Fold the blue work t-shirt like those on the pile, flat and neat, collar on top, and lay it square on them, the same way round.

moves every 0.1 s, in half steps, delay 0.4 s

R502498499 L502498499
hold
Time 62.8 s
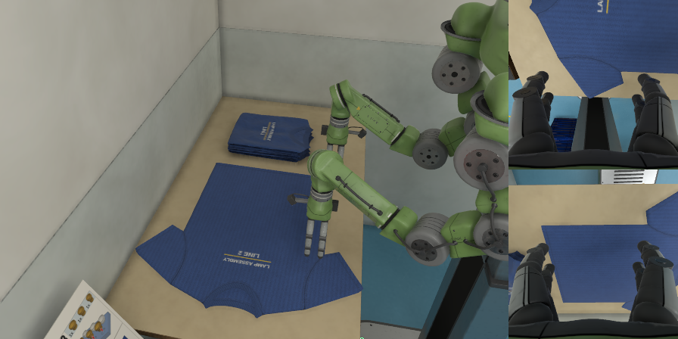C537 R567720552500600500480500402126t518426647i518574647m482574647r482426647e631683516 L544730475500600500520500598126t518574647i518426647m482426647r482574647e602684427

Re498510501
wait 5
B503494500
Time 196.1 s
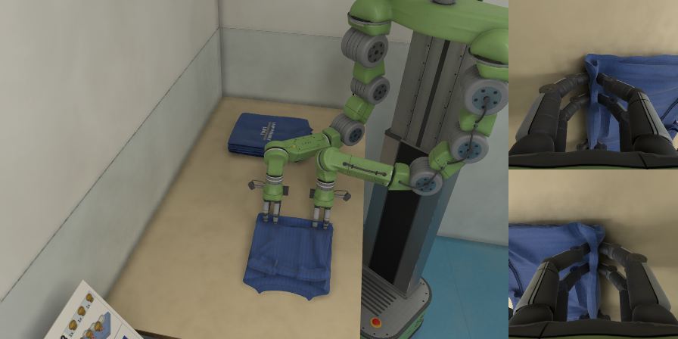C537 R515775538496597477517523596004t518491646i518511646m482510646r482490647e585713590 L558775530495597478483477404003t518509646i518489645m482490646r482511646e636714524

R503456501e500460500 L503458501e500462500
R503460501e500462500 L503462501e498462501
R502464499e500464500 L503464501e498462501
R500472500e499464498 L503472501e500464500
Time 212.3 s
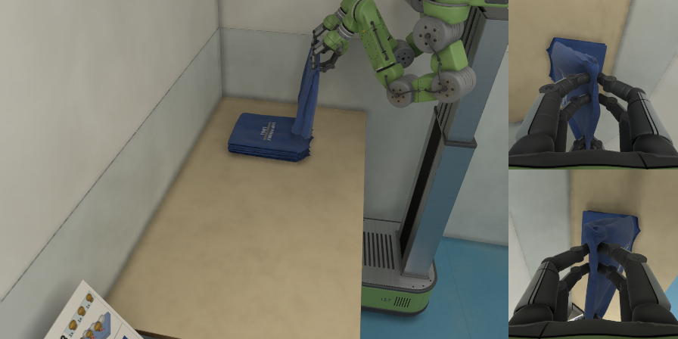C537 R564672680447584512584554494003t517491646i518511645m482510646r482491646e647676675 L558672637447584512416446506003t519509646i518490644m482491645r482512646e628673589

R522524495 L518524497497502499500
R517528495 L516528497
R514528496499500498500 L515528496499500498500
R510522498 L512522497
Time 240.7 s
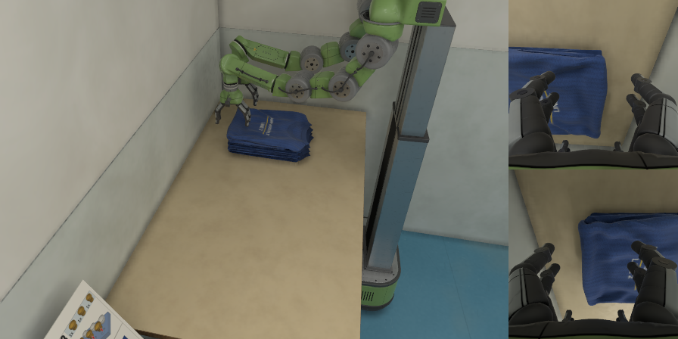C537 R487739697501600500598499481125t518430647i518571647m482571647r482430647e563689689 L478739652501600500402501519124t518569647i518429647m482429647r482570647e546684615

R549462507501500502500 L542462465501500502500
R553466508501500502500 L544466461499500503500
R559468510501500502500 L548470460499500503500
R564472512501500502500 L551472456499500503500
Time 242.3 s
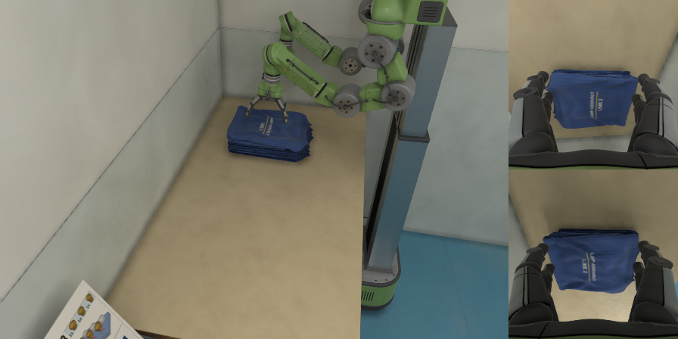C537 R530717705491600502598509481126t518426646i518574647m482574647r482426647e603689687 L513717622492600502402491518126t518574646i518426647m482426647r482574647e584685592

hold
hold
L503500501
hold
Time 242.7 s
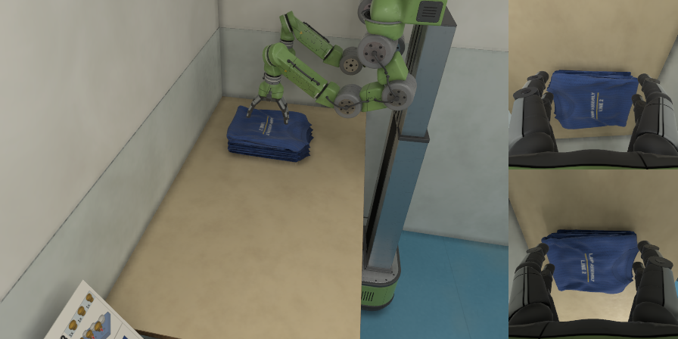C537 R530717705492600502598508481126t518426646i518574647m482574647r482426647e603689687 L513717622492600502402492518126t518574646i518426647m482426647r482574647e583685592

hold
hold
B499500500
B493500500
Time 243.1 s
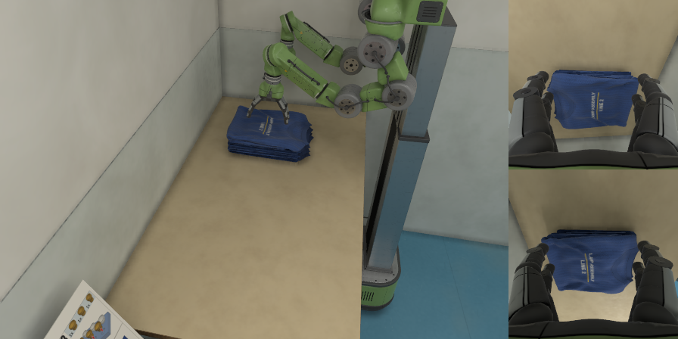C537 R531717705492600502598508481126t518426646i518574647m482574647r482426647e603689687 L513717622492600502402492518126t518574646i518426647m482426647r482574647e584685592

B481500500
B467500500
B455500500
B446500500
B441500500
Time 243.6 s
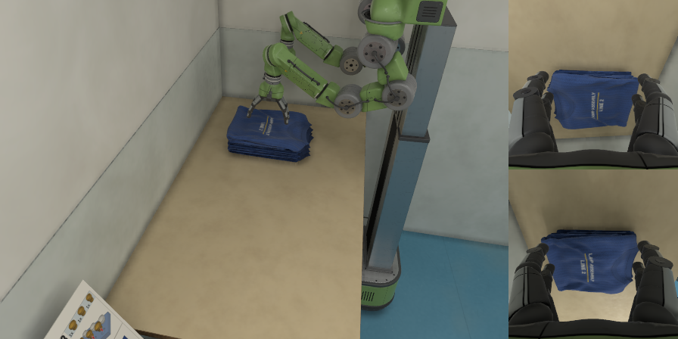C537 R531718705492600502598508481126t518426646i518574647m482574647r482426647e604689687 L514718622492600502402492518126t518574646i518426647m482426647r482574647e585685592

B439500500
B441500500
B447500500
L494502501 B456500499
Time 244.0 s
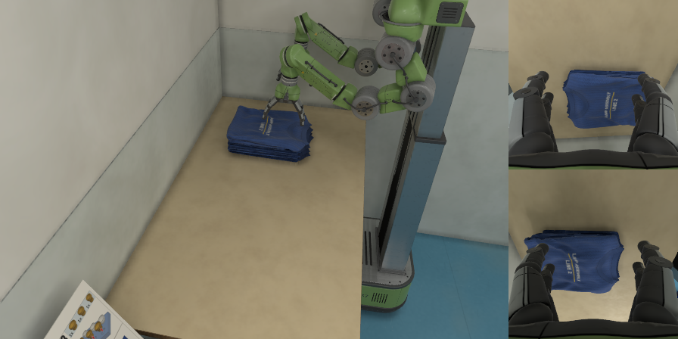C537 R549717701492600502598508481126t518426646i518574647m482574647r482426647e623689683 L532717618492600502402492518126t518574646i518426647m482426647r482574647e603685589

B467500499
B479500500
hold
hold
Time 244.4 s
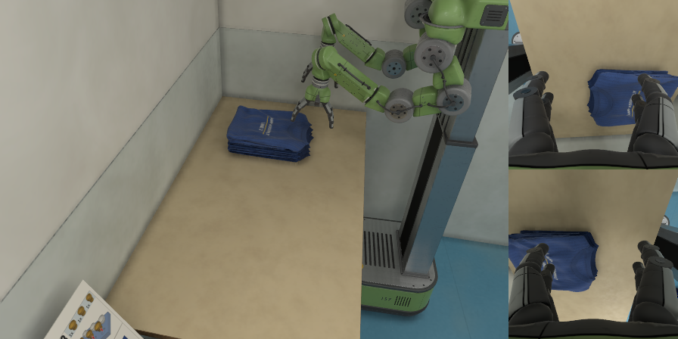C537 R576717697492600502598509481126t518426646i518574647m482574647r482426647e647689679 L558717614492600502402491518126t518574646i518426647m482426647r482574647e628685585

hold
hold
hold
hold
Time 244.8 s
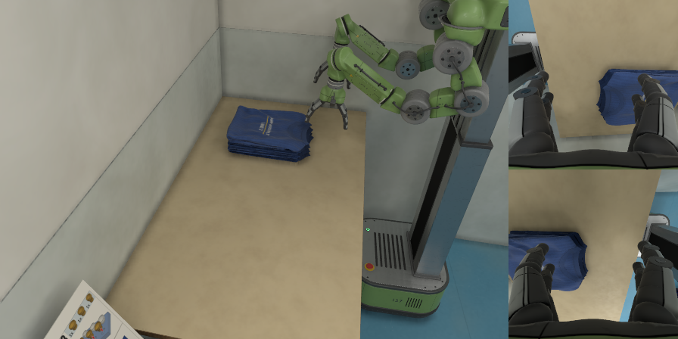C537 R586717695491600502598509481126t518426646i518574647m482574647r482426647e657689677 L569717612491600502402491518126t518574646i518426647m482426647r482574647e637685583

hold
hold
hold
hold
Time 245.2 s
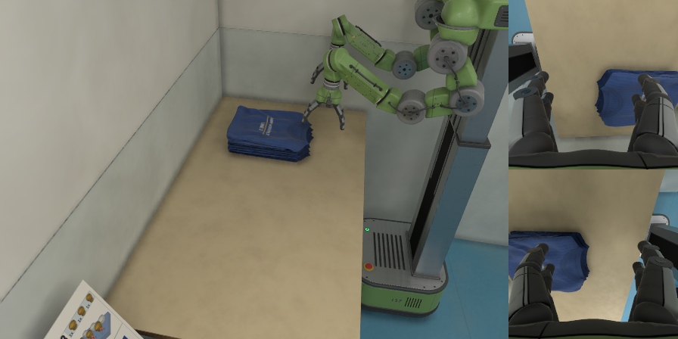C537 R584717695492600502598508481126t518426646i518574647m482574647r482426647e657689677 L566718612492600502402492518126t518574646i518426647m482426647r482574647e637685583

hold
hold
hold
hold
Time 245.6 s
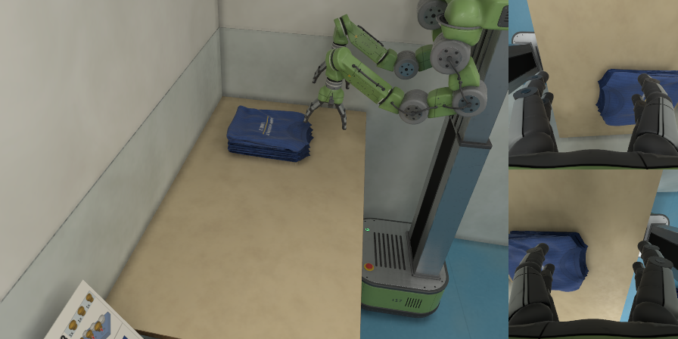C537 R585717695492600502598508481126t518426646i518574647m482574647r482426647e657689677 L567717612492600502402492519126t518574646i518426647m482426647r482574647e637685583

hold
hold
hold
hold
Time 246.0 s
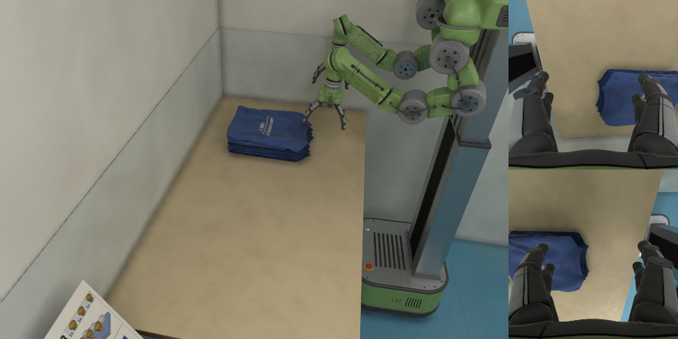C537 R584717695492600502598508481126t518426646i518574647m482574647r482426647e657689677 L567718612492600502402492518126t518574646i518426647m482426647r482574647e637685583

hold
hold
hold
hold
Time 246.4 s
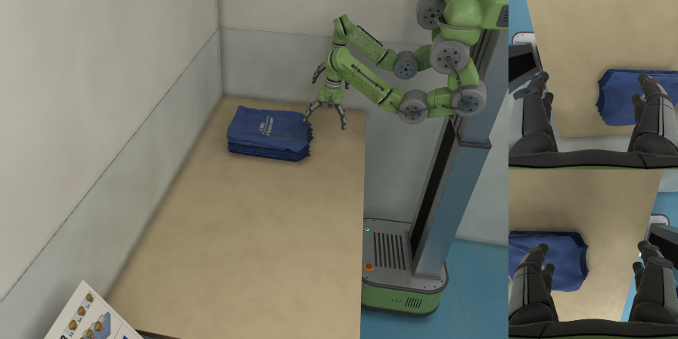C537 R584717695492600502598508481126t518426646i518574647m482574647r482426647e657689677 L567717612492600502402492519126t518574646i518426647m482426647r482574647e637685583

hold
hold
hold
hold
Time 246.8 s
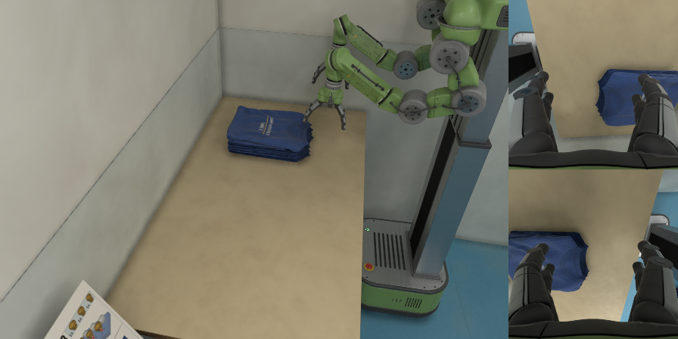C537 R585717695492600502598508481126t518426646i518574647m482574647r482426647e657689677 L567717612492600502402492518126t518574646i518426647m482426647r482574647e637685583

done
